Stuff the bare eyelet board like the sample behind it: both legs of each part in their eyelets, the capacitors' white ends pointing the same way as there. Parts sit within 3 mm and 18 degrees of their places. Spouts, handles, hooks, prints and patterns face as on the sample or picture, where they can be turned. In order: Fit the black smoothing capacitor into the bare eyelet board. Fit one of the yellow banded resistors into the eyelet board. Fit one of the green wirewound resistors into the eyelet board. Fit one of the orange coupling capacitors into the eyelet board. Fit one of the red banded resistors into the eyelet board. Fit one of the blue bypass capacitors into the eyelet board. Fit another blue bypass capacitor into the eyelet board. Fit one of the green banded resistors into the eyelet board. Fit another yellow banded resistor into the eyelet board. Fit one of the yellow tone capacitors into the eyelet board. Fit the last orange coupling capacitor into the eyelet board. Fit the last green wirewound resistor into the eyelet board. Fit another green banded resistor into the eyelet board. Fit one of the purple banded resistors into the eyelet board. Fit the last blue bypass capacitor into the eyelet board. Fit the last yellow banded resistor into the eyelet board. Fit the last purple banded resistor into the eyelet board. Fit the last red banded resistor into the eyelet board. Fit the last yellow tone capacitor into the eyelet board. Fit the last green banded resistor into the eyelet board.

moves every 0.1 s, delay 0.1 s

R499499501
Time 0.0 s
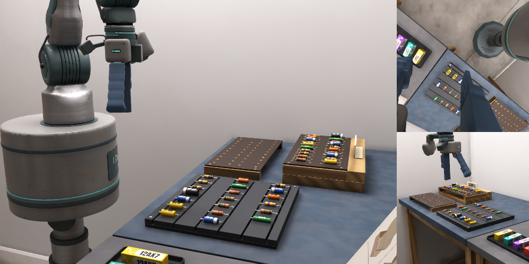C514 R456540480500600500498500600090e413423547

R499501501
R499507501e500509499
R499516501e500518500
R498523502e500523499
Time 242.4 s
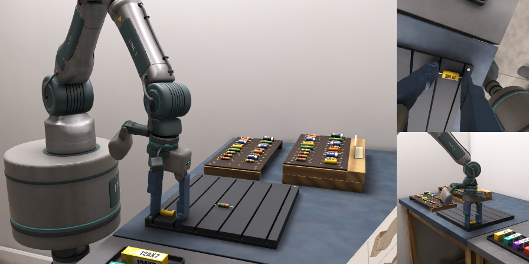C514 R474596469489599504408488537050e439465520

hold
R497500502500500501493
R499499502
R500498501
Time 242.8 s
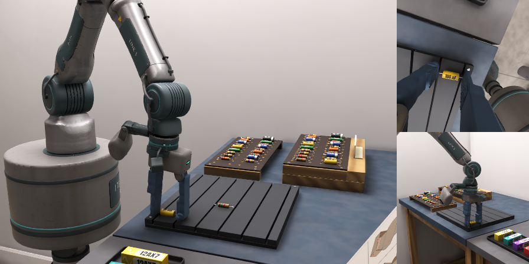C514 R474596469488599504408488537050e439465520

R500494501
R500489501
R499484501
R500481503500502500500
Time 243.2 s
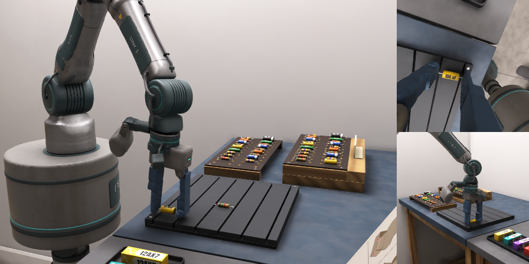C514 R474594469488599505408487537050e439464521

R505479509500509500500
R511479519501518500500
R519481531500529500500
R525485540500537499500
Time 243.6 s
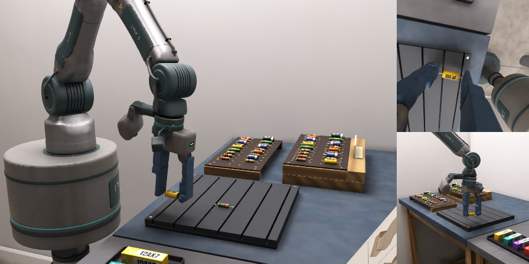C514 R479585477489599507421487559050e437460527

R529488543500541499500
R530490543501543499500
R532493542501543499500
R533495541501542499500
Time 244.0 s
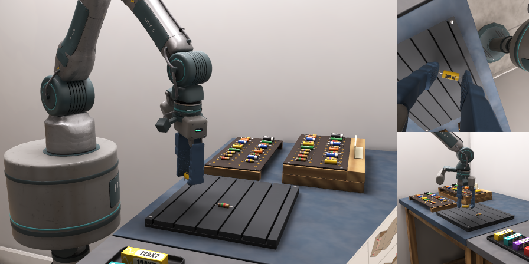C514 R490581492494599511462488592050e438457534

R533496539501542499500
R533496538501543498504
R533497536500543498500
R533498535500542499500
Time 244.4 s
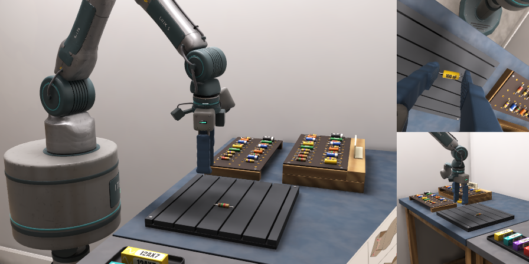C514 R506580510503599512531488594049e442455543

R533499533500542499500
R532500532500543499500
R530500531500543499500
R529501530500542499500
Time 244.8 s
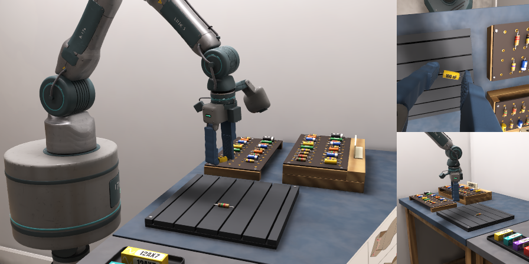C514 R519580522509599508576488564049e445456548

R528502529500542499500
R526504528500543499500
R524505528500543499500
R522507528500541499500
